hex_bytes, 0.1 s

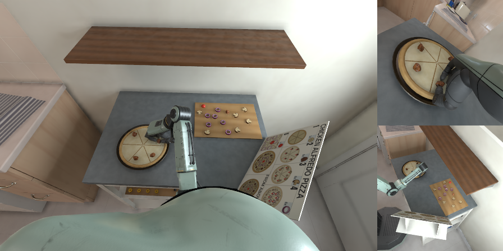R -157 759 453, 0 100 0, -98 0 22, 12, tips 22 34 128, 23 78 130, 8 52 87, -13 49 77. Base. Head 26 54. Camera 772, 0 81 59, 100 0 0

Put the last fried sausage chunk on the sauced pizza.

8008007CC800800800E54800800800800800800800800800800800800800800800800800
